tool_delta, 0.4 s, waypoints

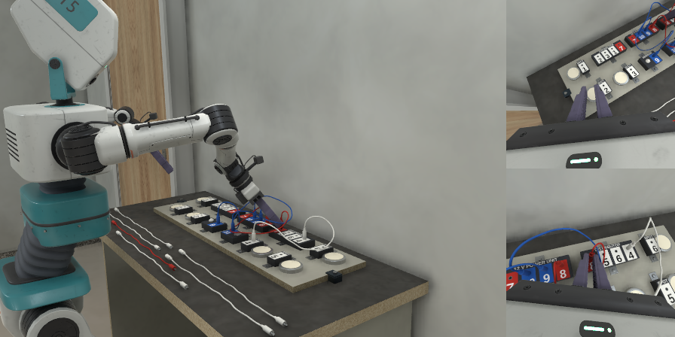R 64 489 1460, 60 79 12, 20 0 -98, 11. L -332 374 1784, 56 82 11, 19 0 -98, 19. Base. Camera 554, -1 21 98, 100 3 0

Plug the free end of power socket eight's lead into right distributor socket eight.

R485500514500498500489 L501500502500500500500 B500500500
